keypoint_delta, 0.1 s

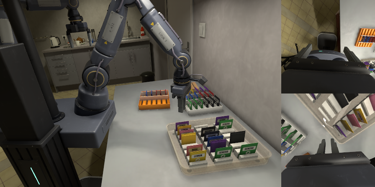R 144 394 663, 0 100 0, -52 0 -85, 18. L -368 119 1042, 0 100 0, 99 0 -14, 110. Base. Camera 500, -4 41 91, 99 11 0

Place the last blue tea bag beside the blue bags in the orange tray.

R523501458494500502505500496 L500500500500500500500500500 B500500500
